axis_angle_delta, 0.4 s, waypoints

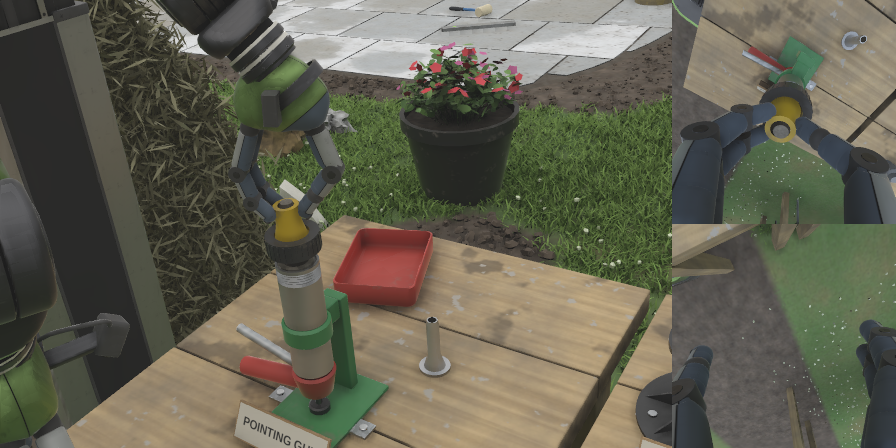R 611 -400 225, 8 -2 -100, 98 -20 8, 126, tips 0 -75 146, 12 74 147, -12 74 147. L 519 -53 282, -7 -4 -100, 87 49 -8, 17, tips 0 17 144, 12 -15 145, -12 -18 147. Camera 1039 -525 640, -61 63 -48, 75 65 -11

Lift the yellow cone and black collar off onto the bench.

right position: 0.0 0.0 0.0; rotation: -0.98 0.19 0.05 0.1
left position: 0.0 0.3 7.4; gripper: 0.1; thumb: 0.0 -1.7 -0.7; index: 0.0 1.1 -0.4; middle: 0.0 1.8 -0.7
